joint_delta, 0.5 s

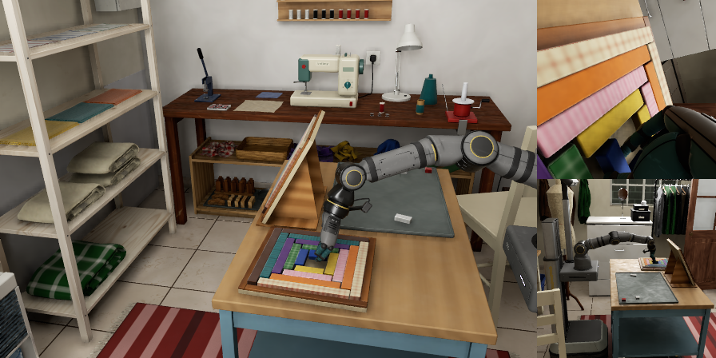R joints 7 67 40 47 -23 51 -83, 653 136 32, 40 -28 -87, 4 96 -29, 10, tips 13 24 104, 13 55 105, 6 38 53. Torso joints 468. Base. Camera 539 1178 702, 21 -89 -40, -98 -21 -3

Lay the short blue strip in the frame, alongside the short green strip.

R500501499502500497500505t500496500i500504500m500500501 B500500500
